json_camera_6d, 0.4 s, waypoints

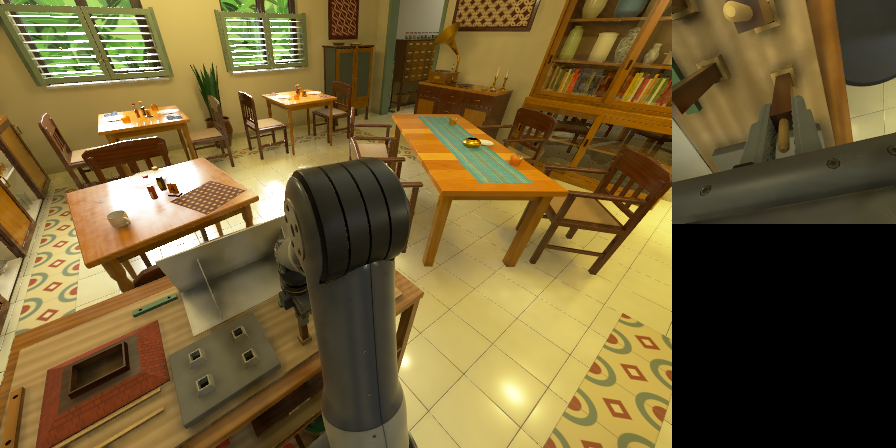R -89 242 691, 0 81 59, 58 48 -66, 17. Base. Camera 719, 0 -81 -59
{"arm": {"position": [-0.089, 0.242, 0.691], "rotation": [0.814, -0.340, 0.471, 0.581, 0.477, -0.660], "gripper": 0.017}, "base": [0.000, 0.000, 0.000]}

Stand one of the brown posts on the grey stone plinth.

{"arm": {"position": [-0.089, 0.231, 0.682], "rotation": [0.814, -0.339, 0.471, 0.580, 0.478, -0.660], "gripper": 0.000}, "base": [0.000, 0.000, 0.000]}
